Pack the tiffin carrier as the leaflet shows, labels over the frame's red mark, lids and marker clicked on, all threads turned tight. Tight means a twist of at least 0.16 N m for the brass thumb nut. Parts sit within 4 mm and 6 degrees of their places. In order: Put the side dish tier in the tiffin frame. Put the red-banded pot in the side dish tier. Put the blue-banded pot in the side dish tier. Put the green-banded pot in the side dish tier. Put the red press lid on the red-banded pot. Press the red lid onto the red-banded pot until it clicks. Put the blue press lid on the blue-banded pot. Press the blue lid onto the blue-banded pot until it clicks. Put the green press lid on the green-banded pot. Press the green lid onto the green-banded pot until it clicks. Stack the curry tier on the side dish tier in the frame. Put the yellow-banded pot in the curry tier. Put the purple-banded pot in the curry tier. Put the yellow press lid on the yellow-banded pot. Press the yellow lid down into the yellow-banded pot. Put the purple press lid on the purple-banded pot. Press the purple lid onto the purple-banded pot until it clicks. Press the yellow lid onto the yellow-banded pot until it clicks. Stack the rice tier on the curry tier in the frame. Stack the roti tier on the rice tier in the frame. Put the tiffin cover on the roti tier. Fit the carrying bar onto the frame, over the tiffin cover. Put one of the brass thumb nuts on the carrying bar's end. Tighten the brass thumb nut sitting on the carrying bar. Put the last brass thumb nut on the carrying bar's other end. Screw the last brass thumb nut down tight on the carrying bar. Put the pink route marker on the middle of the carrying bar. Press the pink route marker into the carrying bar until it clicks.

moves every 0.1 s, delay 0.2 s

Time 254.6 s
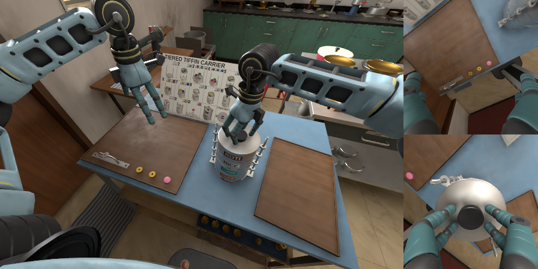C548 R530590334500600500585500552048t519468631i519532631m481533631r481467631e585536280 L457570345500600500563500422112t519586619i519414619m481414619r481586619e398539301 E516548

Lt500485508i500515509m500516509r500485509
Li500510505m500510505r500490505
hold
hold
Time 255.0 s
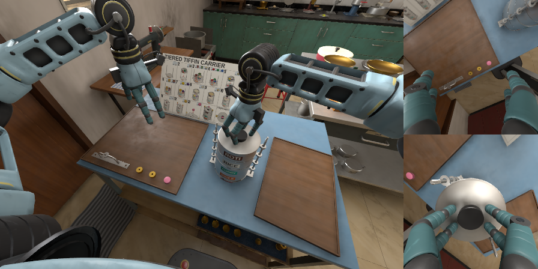C548 R530590334500600500585500552048t519468631i519532631m481533631r481468631e585536280 L457570345500600500563500422112t519568630i519430630m481431630r481570630e398539301 E516548

hold
R501485498 L493506498500491500500t500488500i500512500m500513500r500487500
R502471498 L484514498500481500500i500512500
R506463496 L473523497500470500500t500489500i500511500m500511500r500489500
R514465493 L466529496500463500500t500489500i500511500m500511500r500489500
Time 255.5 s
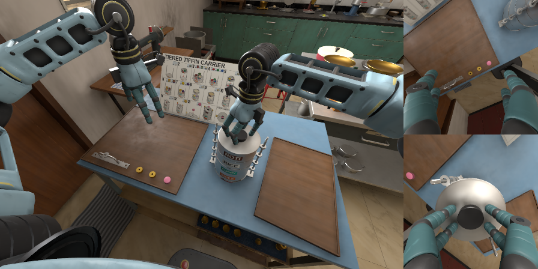C548 R530589334500600500585500552048t519468631i519532631m481533631r481468631e584536280 L456571345500600500565500424110t519563631i519436631m481436631r481564631e398539301 E516548

R530474486 L462533496500459500500t500488500i500511500m500511500r500489500
R548484479 L462533496500458500500t500489500i500511500m500511500r500489500
R563493472e549499467 L463533496500457501500t500489500i500511500m500511500r500489500
R571498469e552503460 L462533496500457501500t500488500i500511500m500511500r500489500
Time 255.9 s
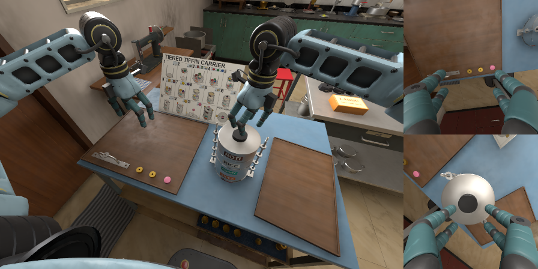C548 R535577332500600500585500552048t519468631i519532631m481533631r481468631e588531277 L446580344501600500590499456079t519547631i519451632m481451632r481549631e391544294 E516548

R573502467e550506455 L461533496500457501500t500488500i500511500m500511500r500489500
R572506467 L461533497500457500500t500488500i500511500m500512500r500488500
R572510467 L461534497500457501500t500495500i500512500m500512500r500488500
R573513468 L461534497500457501500t500494500i500507500m500505500r500495500
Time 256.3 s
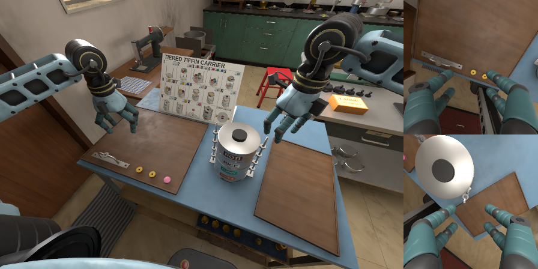C548 R557576323499600501585500552048t519468631i519532631m481533631r481468631e606532264 L432592344500600500600500508052t519532631i519464632m481464632r481536631e384548284 E516548

R573515467 L461534496501457501500i500506500m500506500r500494500
R573516467 L462533496501457501500t500496499i500505499m500505499r500495499
R570515468 L462532496501458500500t500492497i500513496m500514496r500486496
R565514470 L464531497500460500500t499500500i500502500m500502500r500498500
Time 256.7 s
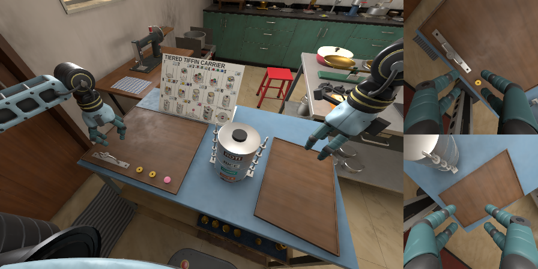C548 R579579313499600501585500552048t519468631i519532631m481533631r481468631e620537245 L420603343500600499586500552035t519525631i519473632m481473632r481527632e380550276 E516548

R553511476 L470526498500467500500t500502501
R539508483 L477519498500476501500
R522505490 L487511498501486501500
L494504499i500499500
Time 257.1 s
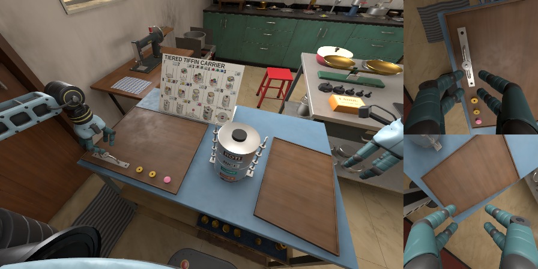C548 R605584302499600501585500552048t519468631i519532631m481533631r481468631e625543229 L405616343501600500546500589026t518521631i519479631m481480631r481520631e378551272 E516548

Lm500499500r500501500
hold
hold
hold
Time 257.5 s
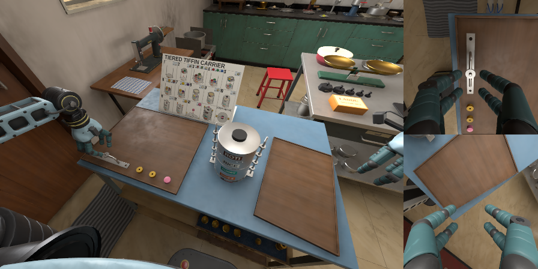C548 R610585300500600500585500552048t519468631i519532631m481533631r481468631e625544226 L402619342500600500534500594029t519523631i519477631m481478631r481522631e378551270 E516548

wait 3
L500511499
L500522499
L500530499
L500530499500500500500
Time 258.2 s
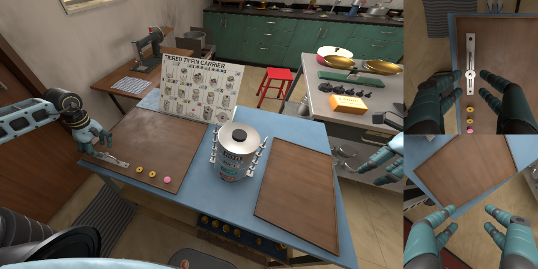C548 R610586300500600500585500552048t519468631i519532631m481533631r481468631e625544226 L402621342500600500534500594029t519523631i519477631m481477631r481523631e378551271 E516548

L500527499
L500522498
L501513499
L500506498
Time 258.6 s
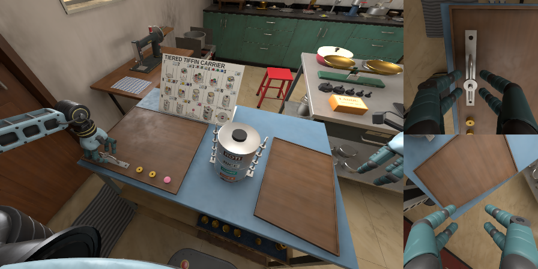C548 R610586300500600500585500552048t519468631i519532631m481533631r481468631e625544226 L402630342500600500534500594029t519523631i519477631m481477631r481523631e379552273 E516548

hold
hold
L500499499
Lt500495500i500505500m500506500r500494500
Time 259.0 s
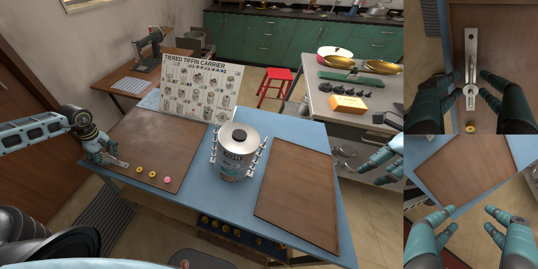C548 R610586300500600500585500552048t519468631i519532631m481533631r481468631e625544226 L402634342500600500534500594029t519523631i519477631m481477631r481523631e379552274 E516548

hold
Lt500495500i500505500m500506500
Lt500495500i500505500m500506500r500494500
Lt500495500i500505500m500506500r500494500
Lt500495500i500505500m500506500r500494500
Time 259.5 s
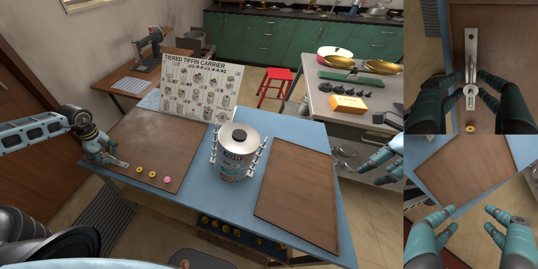C548 R610586300500600500585500552048t519468631i519532631m481533631r481468631e625544226 L402634342500600500534500594021t519519631i519481631m481481631r481518631e379552274 E516548

Lt500495500i500505500m500506500r500494500
Lt500495500i500505500m500506500r500494500
Lt500494500i500505500m500506500r500494500
Lt500494500i500505500m500505500r500494500
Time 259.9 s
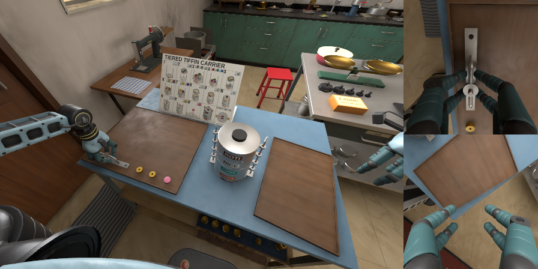C548 R610586300500600500585500552048t519468631i519532631m481533631r481468631e625544226 L402634342500600500534500594009t519512631i519487631m481489631r481511631e379552274 E516548

Li500505500
Lt500498499i500504499m500505498r500495498
Lt500494497i500509496m500510495r500490495
Lt500496498i500506497m500507497r500493497
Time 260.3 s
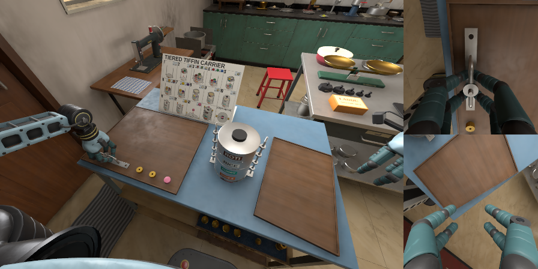C548 R610586300500600500585500552048t519468631i519532631m481533631r481468631e625544226 L402634342500600500534500594000t519506631i519492631m481493632r481507632e379552274 E516548

Lm500508497r500493497
Lt500496499m500507497
L500499499r500494497
L500494499
L501488499t500497498i500505498m500506497
L503475499m500507497
L508464499t500494497i500510495m500511495r500489495
L523459498500501500500t500491496i500515493m500516492r500484492
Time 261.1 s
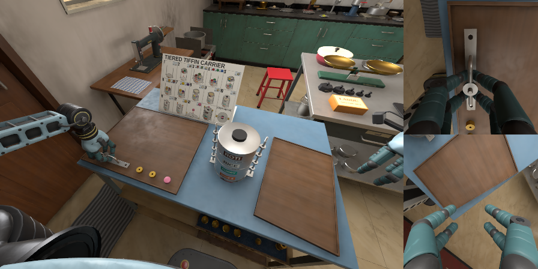C548 R610586300500600500585500552048t519468631i519532631m481533631r481468631e625544226 L402632342500600500534500594000t519505631i519493631m481494631r481506631e379552273 E516548

R500500499 L539459497
L553460496
L560460496t500492496m500516492
L564460496499501500500
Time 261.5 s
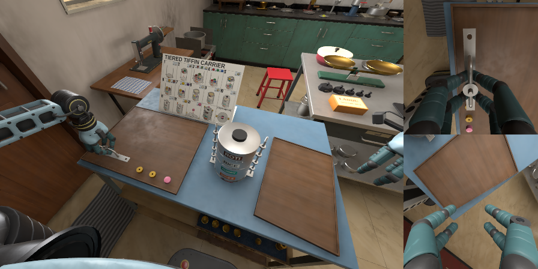C548 R610585300500600500585500552048t519468631i519532631m481533631r481468631e626544226 L406621342500600501535499594000t519503630i519495630m481496631r481504631e378551272 E516548

Re499500501 L565460496e515494534
L565460495e520491538
L565459495500501499500e523488539
Re499497500 L565459495e528485542
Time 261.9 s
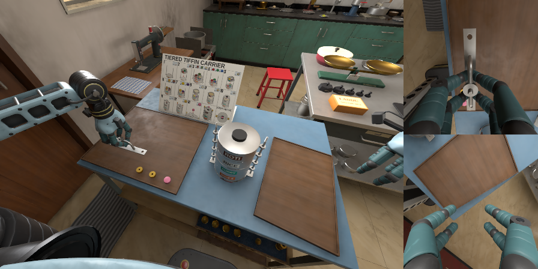C548 R610586300500600500585500552048t519468631i519532631m481533631r481468631e625544226 L427607341499600500535500593000t519503630i519495630m481496631r481504631e382550281 E516548

L565459495e533483542
L564460495500501500500e537481541
L565460495e543479540
L565461495500502499500e548477537
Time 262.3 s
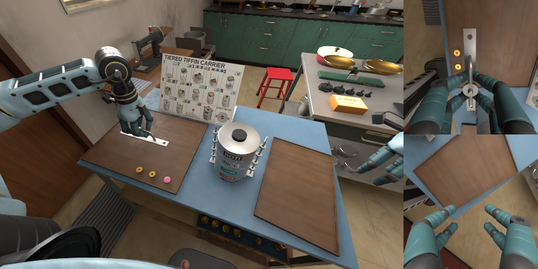C548 R610586300500600500585500552048t519468631i519532631m481533631r481468631e625544225 L452592339500600500536500593000t519503630i519495630m481496631r481504631e390545295 E516548

L566463495e552476533
L568468494
L570473494500501499500
L572480494
